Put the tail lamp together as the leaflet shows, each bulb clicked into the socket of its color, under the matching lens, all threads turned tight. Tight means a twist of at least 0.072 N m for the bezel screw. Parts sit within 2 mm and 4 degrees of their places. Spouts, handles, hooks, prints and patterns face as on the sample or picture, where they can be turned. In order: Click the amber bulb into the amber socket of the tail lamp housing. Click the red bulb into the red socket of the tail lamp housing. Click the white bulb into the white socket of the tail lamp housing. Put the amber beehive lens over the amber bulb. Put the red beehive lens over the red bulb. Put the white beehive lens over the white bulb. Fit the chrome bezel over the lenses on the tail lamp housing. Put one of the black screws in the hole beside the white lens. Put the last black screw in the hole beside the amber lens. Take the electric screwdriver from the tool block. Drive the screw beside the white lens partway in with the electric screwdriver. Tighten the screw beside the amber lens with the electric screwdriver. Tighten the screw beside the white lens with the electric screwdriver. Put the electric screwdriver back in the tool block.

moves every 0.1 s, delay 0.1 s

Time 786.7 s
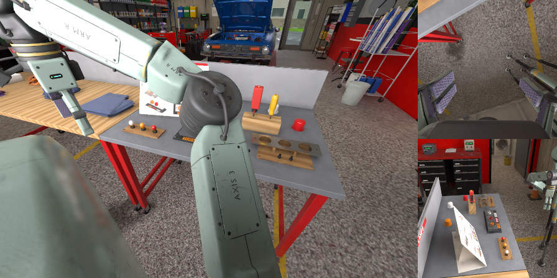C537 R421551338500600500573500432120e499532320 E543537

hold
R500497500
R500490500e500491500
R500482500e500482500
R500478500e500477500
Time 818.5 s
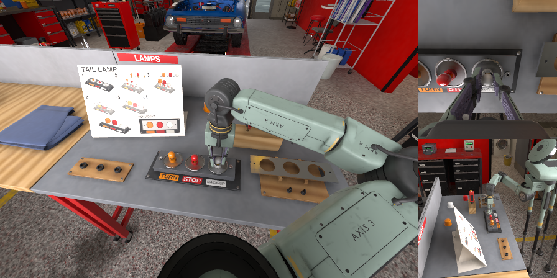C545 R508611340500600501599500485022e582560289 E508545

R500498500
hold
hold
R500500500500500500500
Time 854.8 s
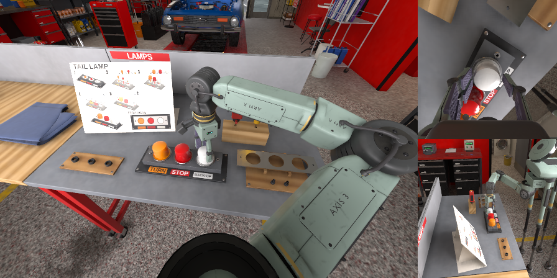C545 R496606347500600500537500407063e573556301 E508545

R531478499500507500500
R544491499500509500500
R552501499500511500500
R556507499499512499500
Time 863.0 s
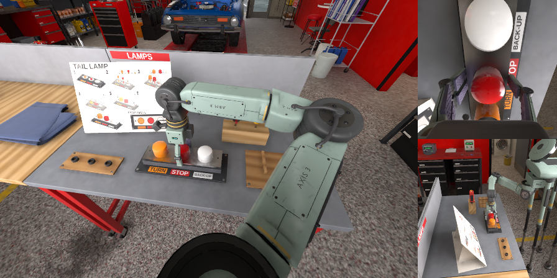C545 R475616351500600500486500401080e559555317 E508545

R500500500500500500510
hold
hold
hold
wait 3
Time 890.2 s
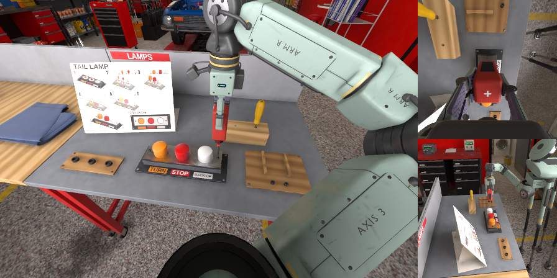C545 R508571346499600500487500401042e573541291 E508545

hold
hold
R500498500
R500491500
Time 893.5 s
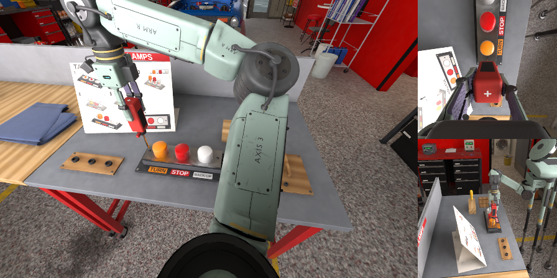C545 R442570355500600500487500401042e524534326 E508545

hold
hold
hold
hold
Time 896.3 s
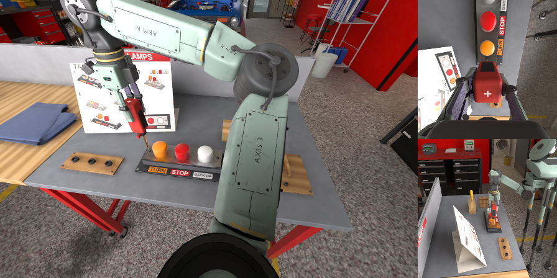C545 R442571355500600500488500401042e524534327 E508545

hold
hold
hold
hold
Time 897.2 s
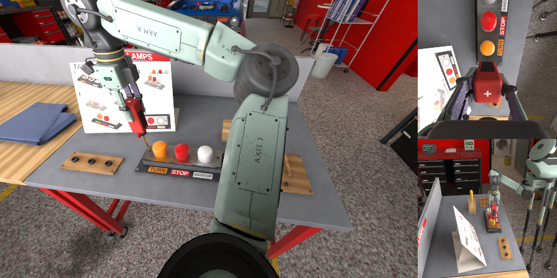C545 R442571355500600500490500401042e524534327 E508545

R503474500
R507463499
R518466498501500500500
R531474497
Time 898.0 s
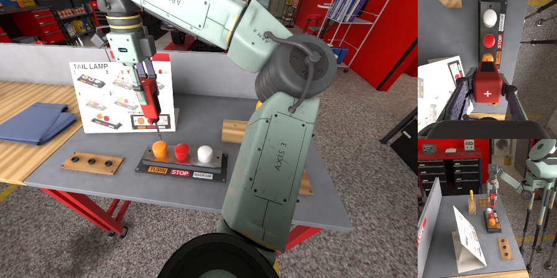C545 R460556353499600500490500401042e536530319 E508545

R553503491
R552502490500501500500
R552501489500501500500
R552500490
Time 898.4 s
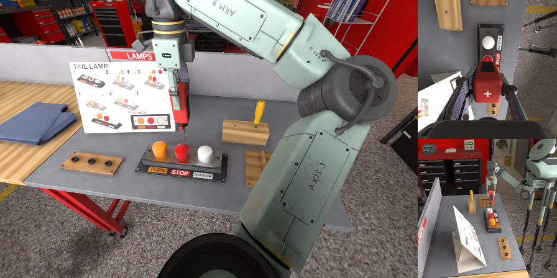C545 R482557350499600500489500401042e554535310 E508545

R549501492499501499500
R544504495e526507473
R531514497e520499471
R518523498500501500500e515500477
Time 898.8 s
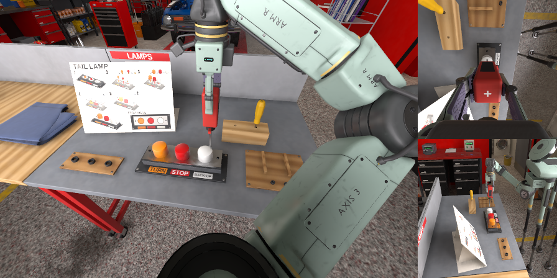C545 R503558346500600500487500401042e567540299 E508545

R507523499e510505488
R502516500
R500507500
R500502500
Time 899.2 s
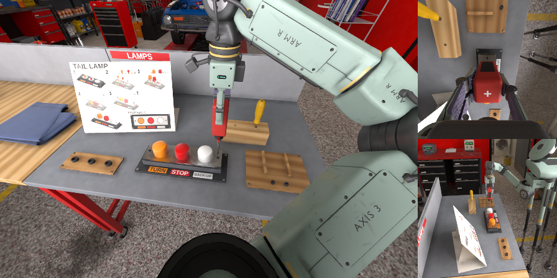C545 R507567346500600500486500401042e572541293 E508545

hold
R500499500
hold
R500502499
R500505499
R500507500
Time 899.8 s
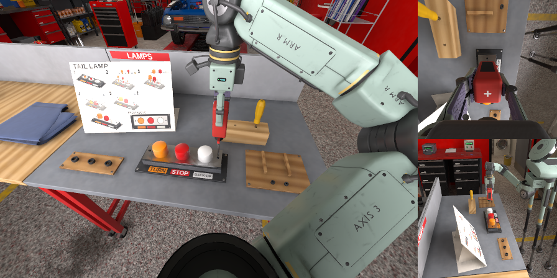C545 R507568346500600500486500401042e572542293 E508545

R500508500
R500508500
R500508500
hold
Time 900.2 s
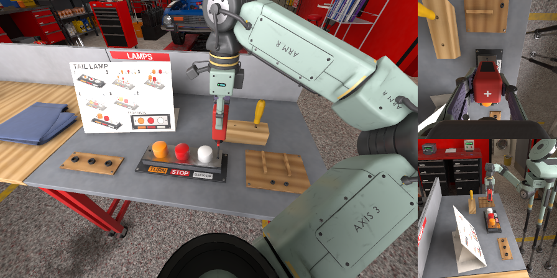C545 R507570346500600501486500401042e573543293 E508545

R500509501
hold
hold
hold
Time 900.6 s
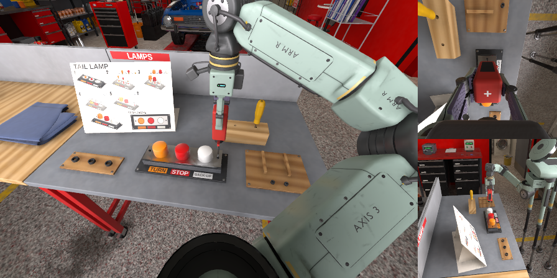C545 R507571346500600501487501401042e573543293 E508545

hold
hold
hold
hold
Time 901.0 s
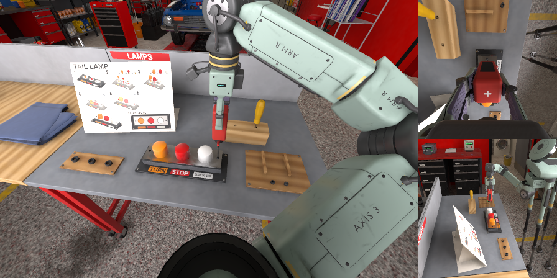C545 R507571346500600501487501401042e573543293 E508545

hold
hold
hold
hold
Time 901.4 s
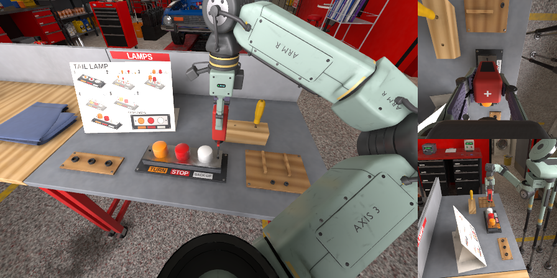C545 R507571346500600501487500401042e573543293 E508545

hold
hold
hold
hold
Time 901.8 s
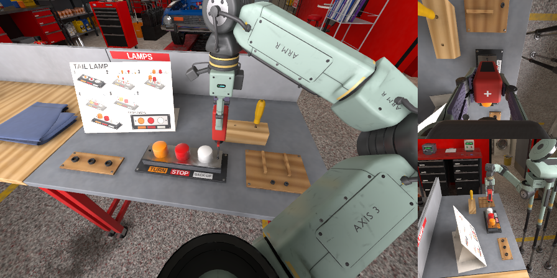C545 R507571346500600500487500401042e573543293 E508545

hold
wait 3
R501504501499501500500
R501502501499499500500
R500496500499499500500
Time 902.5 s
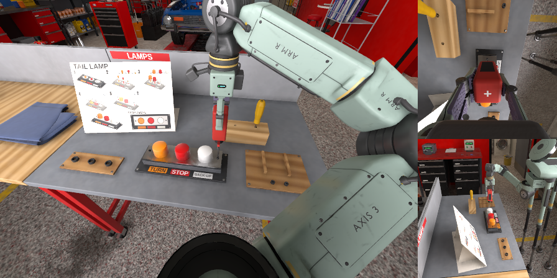C545 R507571346500600500489500401042e573543293 E508545

R501489501
R503477505
R506471512
R513477526
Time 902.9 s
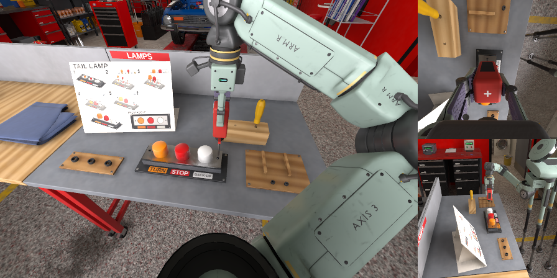C545 R508567346500600499490499400042e572542294 E508545

R520487539500501500500
R525492548500502500500
R525494550501502499500
R525494549e483495518
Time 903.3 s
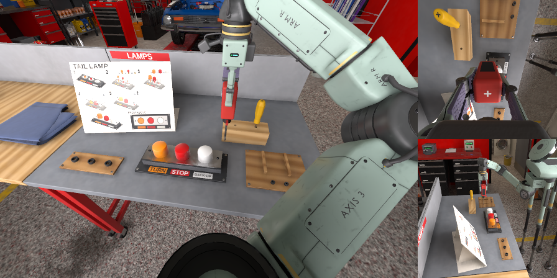C545 R515560361499600499489498401042e567540299 E508545

R524495548501501499500e480493518
R521498540501502500500
R515504530
R509509517
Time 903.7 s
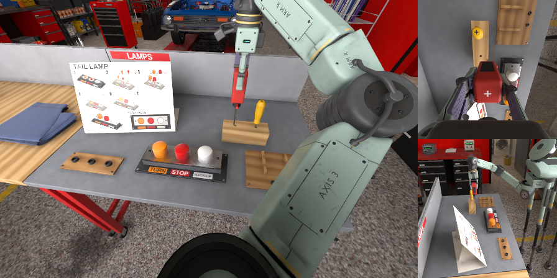C545 R525558380499600498487498401042e559538307 E508545

R503512507501500499500
R501509501
hold
hold
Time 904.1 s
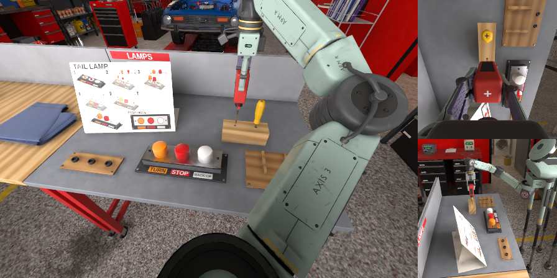C545 R527562384500600499486499401042e559540309 E508545

hold
R499502500
R498506501
R499510501
R499513500
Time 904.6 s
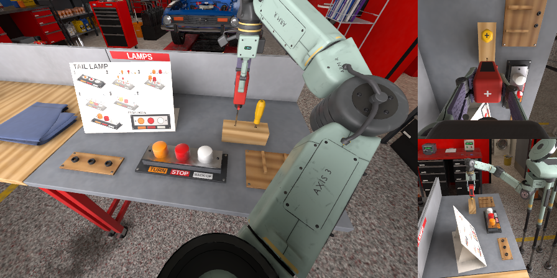C545 R527564384500600500486500401042e559541309 E508545

R500520500
R500526500
R500526500
R500522500
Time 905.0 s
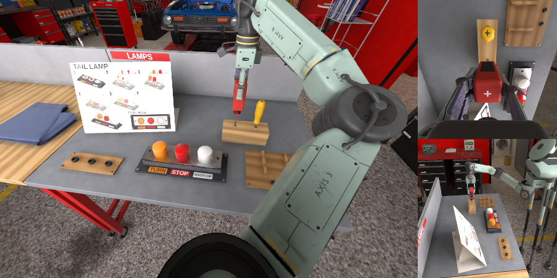C545 R527572385500600499486500401042e562545309 E508545

R500514499
R500509499
R500504500
hold
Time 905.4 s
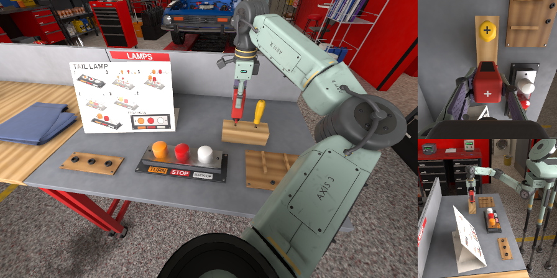C545 R527580384500600500486500401042e565549308 E508545

hold
hold
R500499500500500500510
hold
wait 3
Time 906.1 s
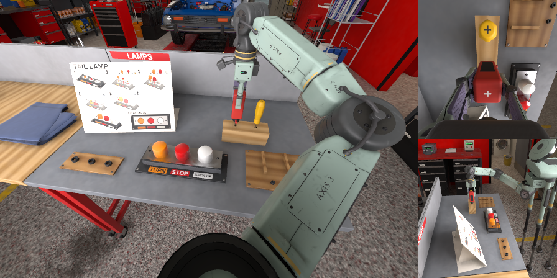C545 R527580385500600499486499401042e565549308 E508545

hold
hold
hold
R500498500500500500528
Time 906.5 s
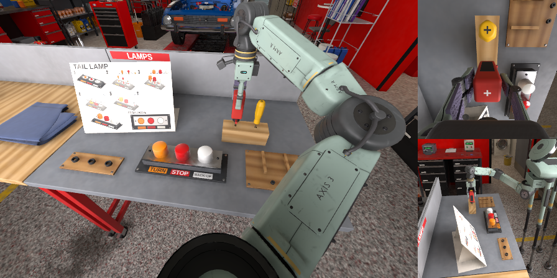C545 R527580385500600500486500401052e565549308 E508545

R500494500
R499485500
R499474500
R500466500
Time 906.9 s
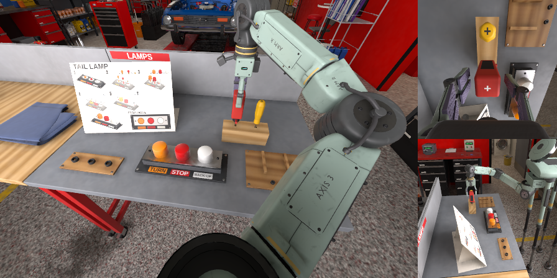C545 R527576385500600499486499401074e564547309 E508545

R500465500
R500471499
R500480500
R500489500
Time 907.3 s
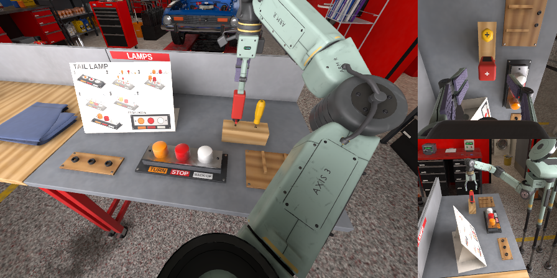C545 R527562384500600499486499401080e559541309 E508545

R500496500
hold
hold
hold
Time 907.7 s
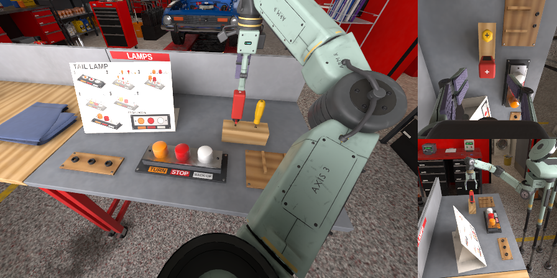C545 R527561385500600500486500401080e558539310 E508545

hold
hold
hold
hold
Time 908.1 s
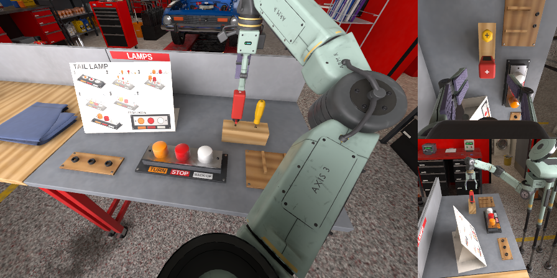C545 R527561385500600500486500401080e558539310 E508545

hold
hold
hold
hold
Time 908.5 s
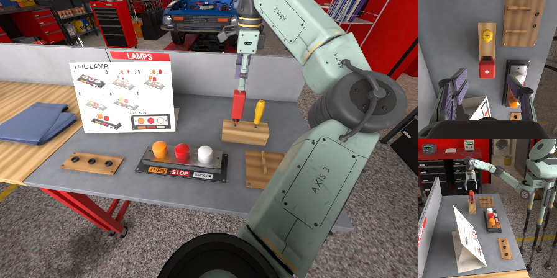C545 R527561385500600500486500401080e558539310 E508545

done
